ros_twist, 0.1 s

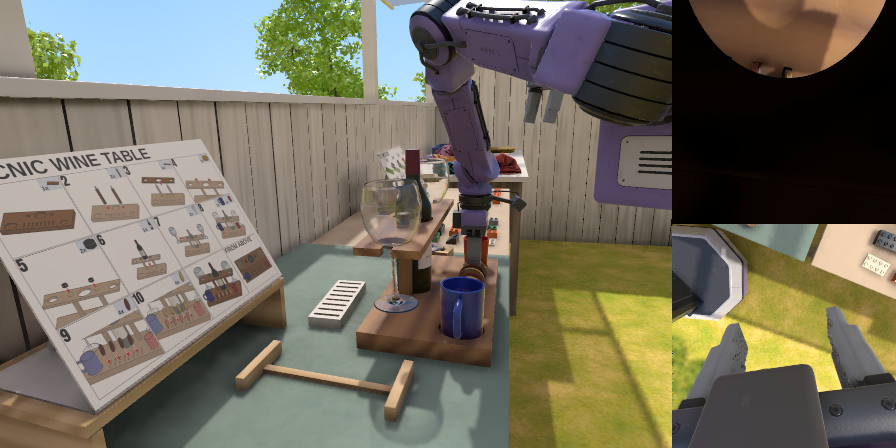R 430 -297 1125, 10 18 -98, 87 -50 -1, 70. L 421 -11 825, 0 0 -100, 48 -88 0, 14. Base. Camera -105 809 1153, 75 -62 -24, -64 -76 -5

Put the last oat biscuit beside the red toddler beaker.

right_twist: {linear: {x: 0.000, y: 0.000, z: 0.000}, angular: {x: 0.00, y: 0.00, z: 0.00}}
right_gripper: {position: 0.070}
left_twist: {linear: {x: 0.002, y: -0.008, z: 0.142}, angular: {x: 0.00, y: 0.00, z: 0.00}}
left_gripper: {position: 0.014}
cmd_vel: {linear: {x: 0.000, y: 0.000}, angular: {z: 0.00}}
